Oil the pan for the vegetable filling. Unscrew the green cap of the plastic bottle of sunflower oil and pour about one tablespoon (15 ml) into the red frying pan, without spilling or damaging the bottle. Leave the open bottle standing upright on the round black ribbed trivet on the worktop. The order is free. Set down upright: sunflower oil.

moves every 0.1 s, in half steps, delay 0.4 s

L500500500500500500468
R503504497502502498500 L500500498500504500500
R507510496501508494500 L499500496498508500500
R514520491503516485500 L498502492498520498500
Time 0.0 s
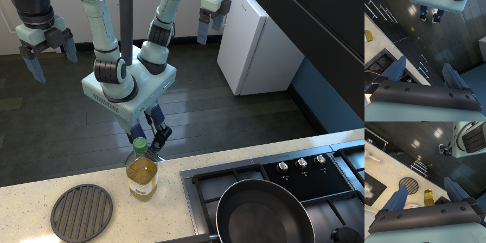C550 R430612382500600500552500585094e441583450 L535612437500600500552500585094e510589499

R523532485507526478500 L497502486496530499500
R532544477512538469500 L496502480493546497500
R541554471516548460500 L494504473491558498500
R544558468521556454500 L491504467489572496500
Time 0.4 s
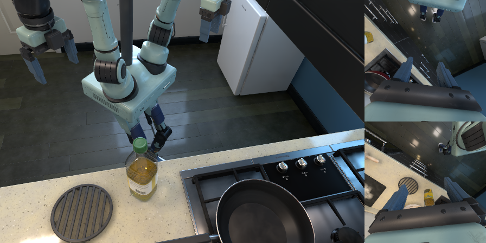C550 R431614382502600500555498584094e441583450 L535612437500600499555501584062e510589498

R545558470525558454500 L490506463489582494500
R545556470529558455500 L489506461488588492500
R543556470531556454500 L491506459488590490500
R542554468533554456500 L491504459487590488500
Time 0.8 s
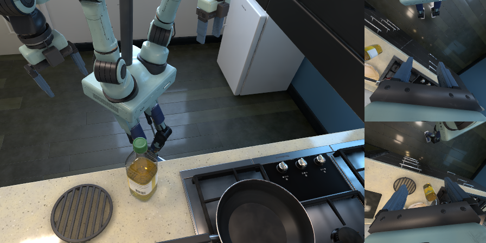C550 R437622378524597505571479567094e441583446 L534613433501600495577503563062e511589498

R540550469535554455500 L491504459487590487500
R539548471540552456500 L489506459486588485500
R535546472542552458500 L491506461488588482500
R535546472544550458500 L489506461487588480500
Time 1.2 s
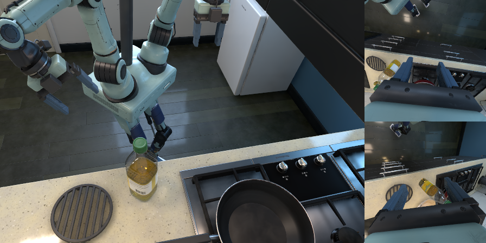C550 R446632372553584508579447532094e440583439 L533614426500599487599501513062e512590497

R533544472544548458500 L489504459487588480500
R533542472546546459500 L489504459487588478500
R531542473548544459500 L491504459487588476500
R531540473550544458500 L491504459486588474500
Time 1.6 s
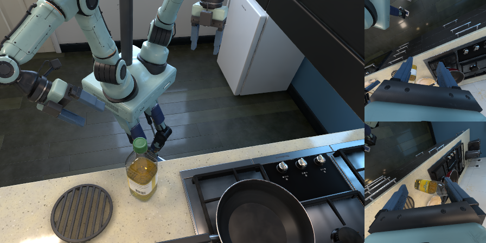C550 R453641367576565506565425490094e438585431 L531615419501598479590490458062e513590496

R529542473553542460500 L489506459488586474500
R529540473553540460500 L489506459488586472500
R529540473555538459500 L489504459487586470500
R527540474555538459500 L491504459485584469500
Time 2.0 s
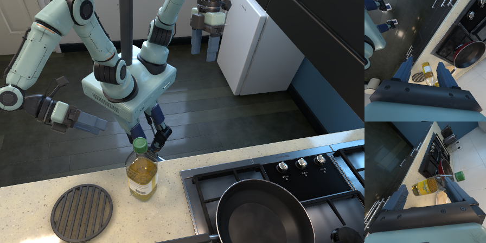C550 R459649362591542498535420451094e436588422 L529616411500596471552475418062e514591495

R527542474556538459500 L491504459486584466500
R525542474557536461500 L489504461486580466500
R525542474557534461500 L490504463487574468500
R523538476551530464500 L491504469488562472500
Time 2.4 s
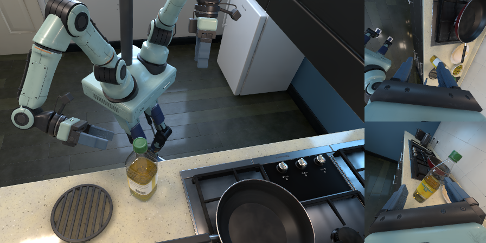C550 R464656357597521484500438421094e434591414 L527617404500593464497464407062e516593492

R520534479544526468500 L494504475491550475500
R515526484534520476500e491516479 L496502482494536481500
R510518490523514485500 L497502488495524487500
R505510493512508491500 L497500495496514493500
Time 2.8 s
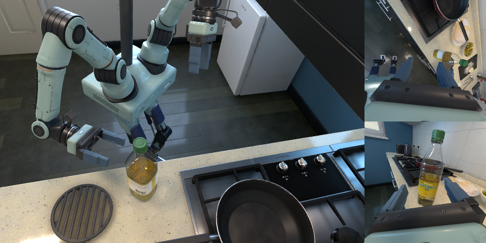C550 R469664352594505467469474408094e433596406 L525617396499590456446463424062e517594491

R502504498505504497500
L500500500500502500500
hold
hold
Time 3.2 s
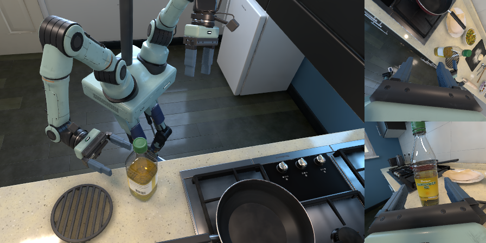C550 R471669349590500456456498410094e431599401 L525618393499588453427467440062e518595490

R502500500
R505502497
R513504493
R526506486
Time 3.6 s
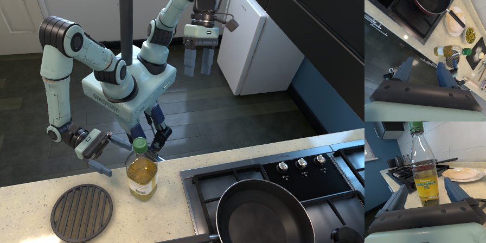C550 R471669349589500455455500411094e431600401 L525618393499588453426468441062e518595490

R539510481
R554514474
R564518467
R568518467
R564516467
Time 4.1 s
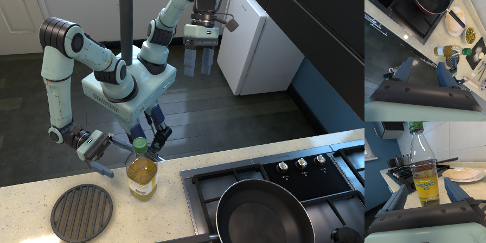C550 R474669348589500455455500411094e432600400 L525618393499588453426467441062e518595490

R555512471
R548506475
R535502482
R524500489
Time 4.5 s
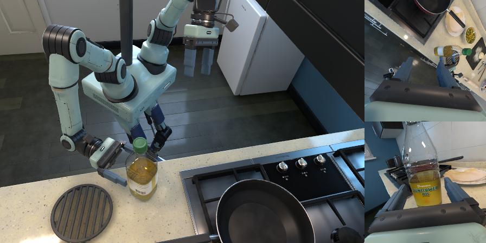C550 R485672342590500456456500410094e434603396 L525618393499588453426467441062e518595490

hold
hold
hold
R500500500500500500497
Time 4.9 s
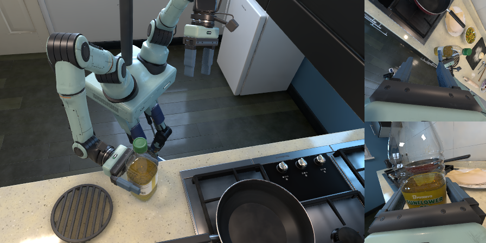C550 R494674338590500456456500410094e437605393 L525618393499588453426467441062e518595490

hold
R500500500500500500497
R500500500500500500497
R500500500500500500497
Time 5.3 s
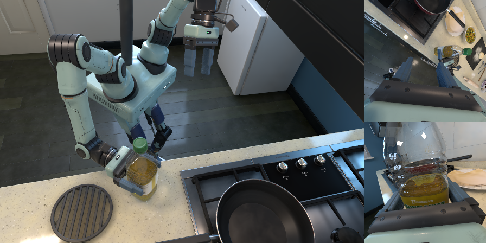C550 R495674337590500455455500410094e437605393 L525618393499588453426467441062e518595490

R500500500500500500497
R500500502500500500497
R500500502500500500497
R500502502500500500497
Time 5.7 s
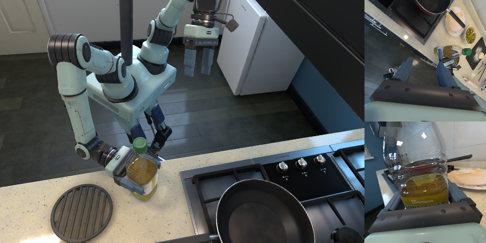C550 R495674337589500455455500411086e437605393 L525618393499588453426467441062e518595490

hold
R500502502502500500497
hold
R500502502500500500497
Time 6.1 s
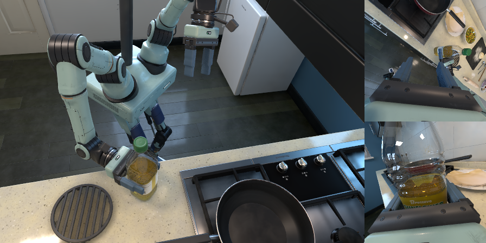C550 R495674337589500455455500411082e437605393 L525618393499588453426467441062e518595490

R500502502500500500500
R500502502500500500497
hold
hold
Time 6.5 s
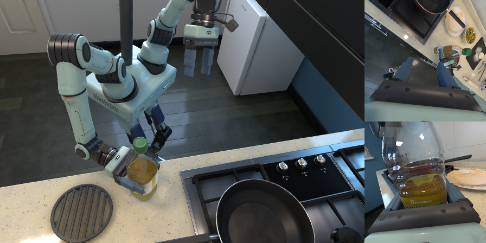C550 R495674337589500455455500411081e437605393 L525618393499588453426467441062e518595490

R500492502
R502482502
R506460507498498500500 L500498500
R515444513494496501500
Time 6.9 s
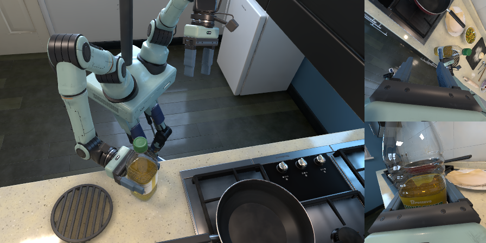C550 R495674337589500455455500411081e437605393 L525618393499588453426467441062e518595490

R538448533486488503500
R560464550479480505500
R576482565471474506500
R581488570469472507500
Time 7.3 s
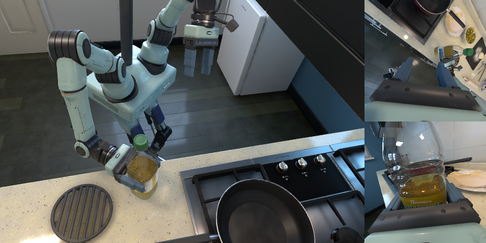C550 R496670338590500456456500410081e437604395 L525618393499588453426468441062e518595490

R584492574469472507500
R584492574469472509500
R581492572469474509500
R576492567471474508500
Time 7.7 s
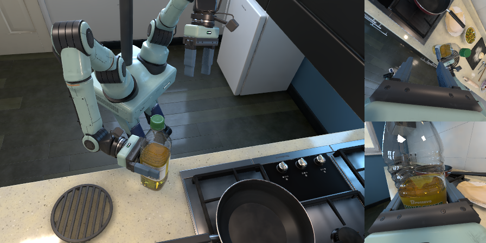C550 R506664347594498467467485407081e439600399 L525618393499588453426468441062e518595489

R566494559475478506500
R553496548479482505500
R536496535484488503500
R523496522491490504500
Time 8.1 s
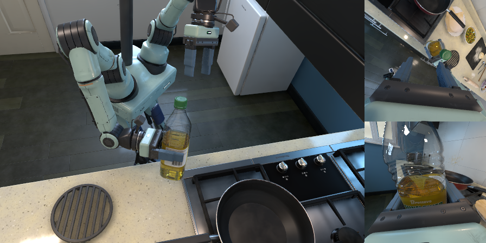C550 R522663360599498484484466407081e442599399 L525618393499588453426468441062e518595489

R511496512
R503496505498498500500
hold
hold
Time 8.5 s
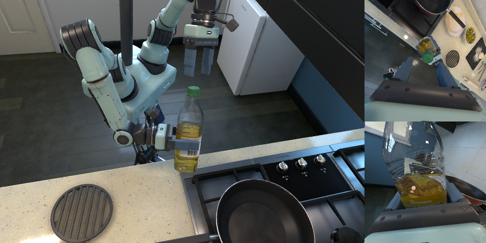C550 R531663368600499495495454411081e445599399 L525618393499588453426467441062e518595490

hold
L500504498500500500494e494498499
R500498500 L499510496
L496518493
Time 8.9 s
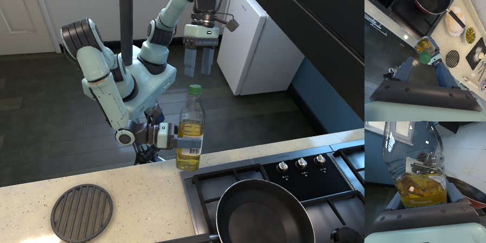C550 R532663369600500497497453412081e445599399 L525618393499588453426467441062e518595490

L498526490
L499534486
L499538484
L499536484
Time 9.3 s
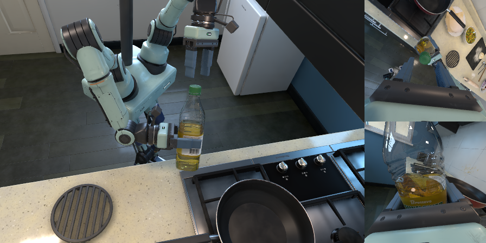C550 R532663369600500497497453412081e445599399 L525619392499588453426467441056e517594489

L497532486
L499524488
L498516492
hold
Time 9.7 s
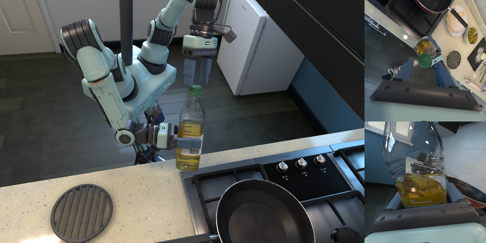C550 R532663369600500497497453412081e445599399 L524625390499588453426468441056e518595489

L500502500
hold
L500500500500500500494
hold
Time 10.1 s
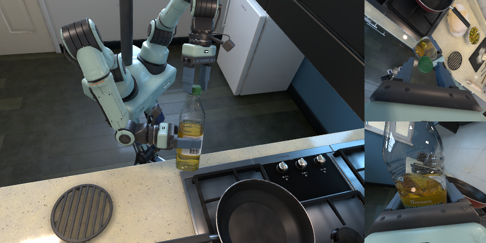C550 R532663369600500497497453412081e445599399 L524629388499588453426468441056e519596488

L500500500500500500494
hold
L500500502500500500494
hold
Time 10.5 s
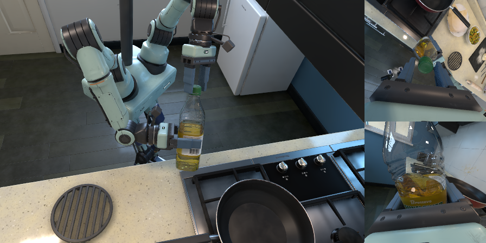C550 R532663369600500497497453412081e445599399 L524629388499588453426467441050e519596488

L500498502500500500494
hold
L500500500500500500494
hold
